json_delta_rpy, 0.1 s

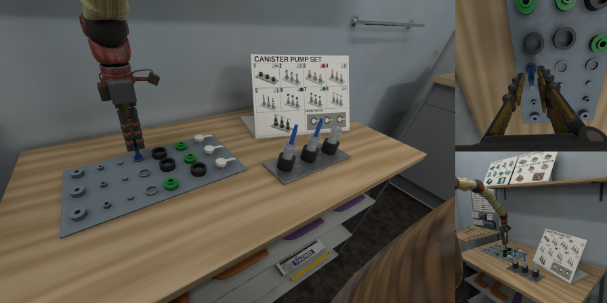R 703 279 74, 0 0 -100, -98 -19 0, 26. Base. Camera 156 201 397, 76 -29 -57, -32 -95 6

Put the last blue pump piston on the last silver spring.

{"arm": {"grip": 0.06}}
